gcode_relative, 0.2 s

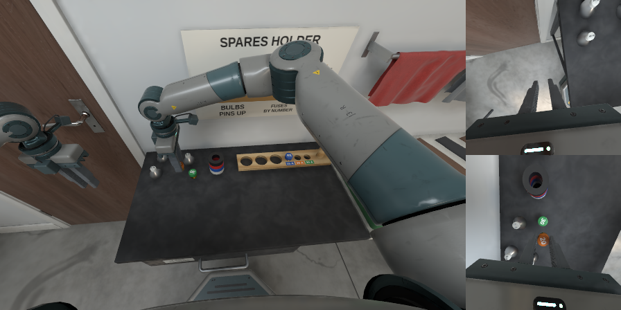R 538 167 896, 0 0 -100, -100 -1 0, 30. L 467 446 913, 1 -1 -100, -4 -100 1, 26. Base. Head -4 50. Camera 132 -1 1422, 64 -5 -77, -7 -100 0

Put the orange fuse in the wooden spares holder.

T1 G91 G1 X-5.9 Y-36.7 Z11.2 A0.0 B0.0 C0.0 S27.2
